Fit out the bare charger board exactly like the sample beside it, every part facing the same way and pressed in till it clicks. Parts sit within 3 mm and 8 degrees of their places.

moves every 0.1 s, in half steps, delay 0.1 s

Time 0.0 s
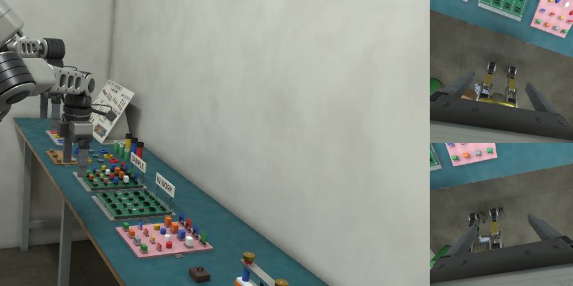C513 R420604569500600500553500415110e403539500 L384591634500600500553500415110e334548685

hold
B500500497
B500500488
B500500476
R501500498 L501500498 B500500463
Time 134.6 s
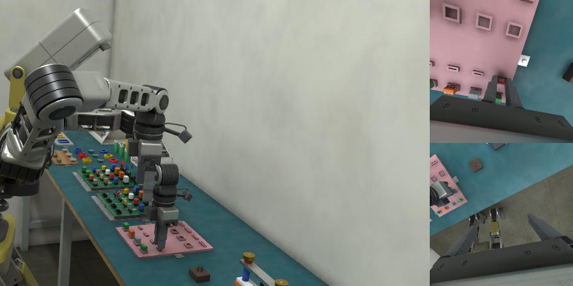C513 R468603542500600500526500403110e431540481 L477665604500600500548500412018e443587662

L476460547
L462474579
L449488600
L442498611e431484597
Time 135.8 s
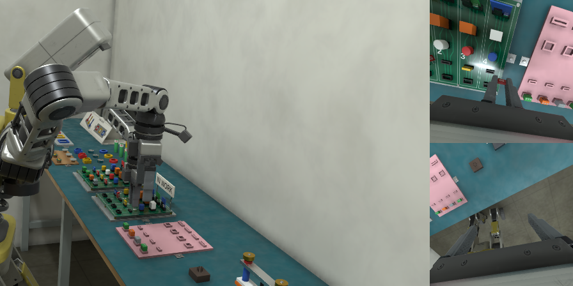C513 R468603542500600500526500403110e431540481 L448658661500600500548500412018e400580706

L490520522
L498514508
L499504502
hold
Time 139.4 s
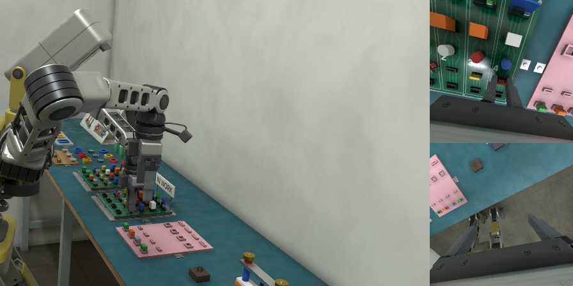C513 R468603542500600500526500403110e431540481 L446665665500600500548500412028e395583708

L497474503
L489472518500494500500
L478478535500486500500
L463486558500470500500
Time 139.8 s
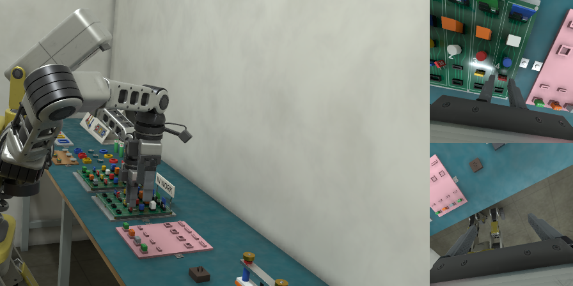C513 R468603542500600500526500403110e431540481 L445660667500600500549500413029e392582709

L454490576500456500484
L448496583500448500500
L450498582500450500500
L458498569499462502500
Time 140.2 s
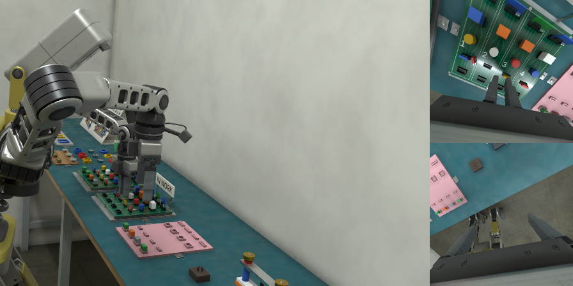C513 R468603542500600500526500403110e431540481 L436658681501600500572499430013e373585712

L469500554499474502500
L481508532
L492516514502496501500
hold
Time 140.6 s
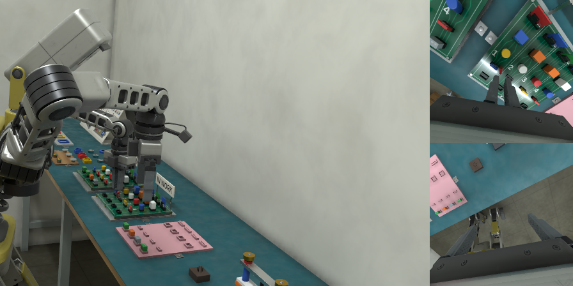C513 R468603542500600500526500403110e431540481 L429658693500600499585500447013e361589711

L500504500
hold
hold
hold
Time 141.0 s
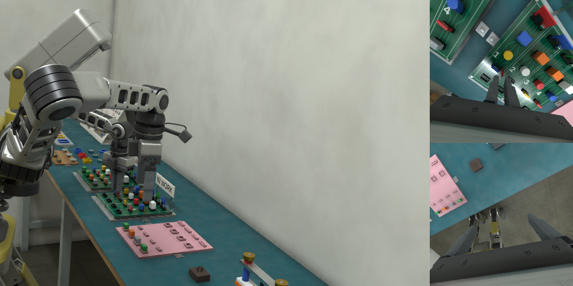C513 R468603542500600500526500403110e431540481 L429660693500600500585500447013e361589711

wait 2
L500508500
L500516500500498500500
L500520500
L500518500500498500500
L500514500
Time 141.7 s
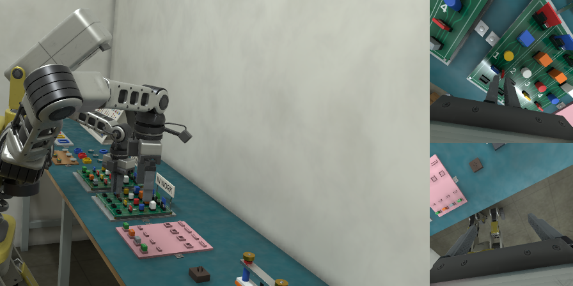C513 R468603542500600500526500403110e431540481 L429662693500600500585500448013e361589711

L500510500
L500506500
hold
L500502500
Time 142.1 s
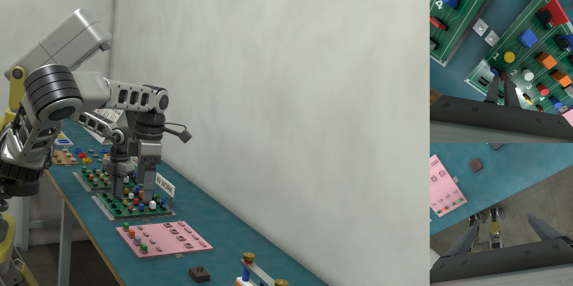C513 R468603542500600500526500403110e431540481 L429665693500600500585500448013e362589711

L500502500500500500487
hold
hold
hold
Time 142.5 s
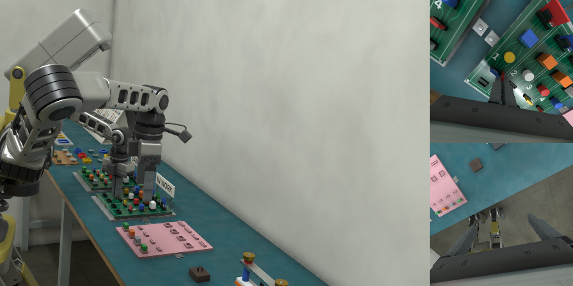C513 R468603542500600500526500403110e431540481 L429665693500600500585500448004e362589711

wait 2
L500484500
L501468498
L507464491
L513472483500498500500
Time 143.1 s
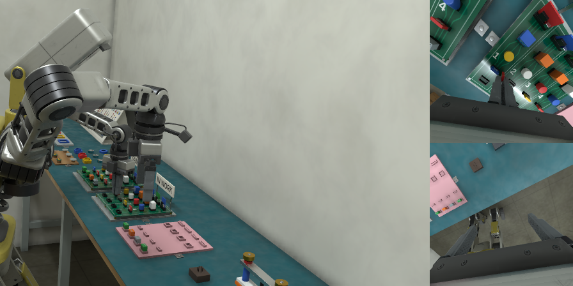C513 R468603542500600500526500403110e431540481 L429662693500600500585500448004e361589711

L530484459500490500500
L549494435500482500500
L560500419500470500500
L563502414500462500500
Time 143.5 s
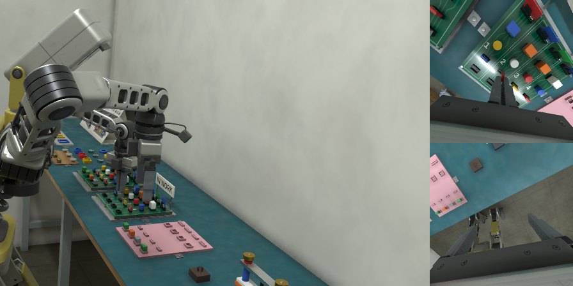C513 R468603542500600500526500403110e431540481 L435658685500600500589500454004e370587712

L563502414498456499500e611478483
L563502414498454499500
L563502414500454500500
L563504414500454500500
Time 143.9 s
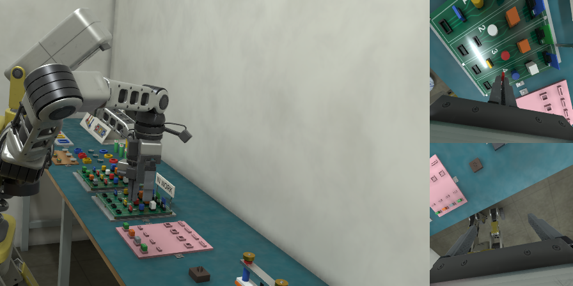C513 R468603542500600500526500403110e431540481 L449658667500600500598500483004e394582708

L563504414501452498500
L563504414501452498500e592498445
L563504414501454498500e588500437
L563504414498456499500e581504431
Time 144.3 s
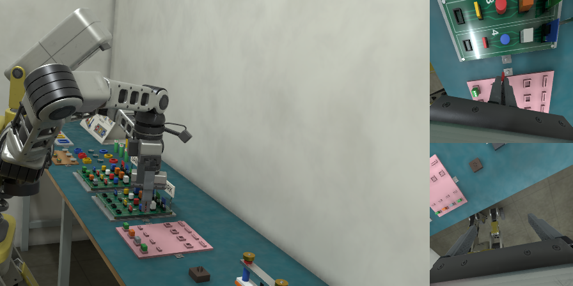C513 R468603542500600500526500403110e431540481 L462659648499600501599500517004e415582698

L561508415498460499500e574508427
L559508421501468498500
L549512437501480498500
L533518455
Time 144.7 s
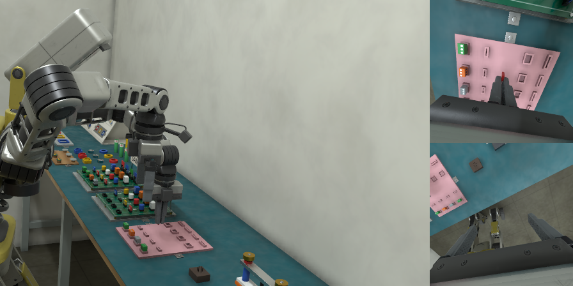C513 R468603542500600500526500403110e431540481 L475660630499600500590500544004e431583683

L517522478498498499500
L506522493
L502516501
hold
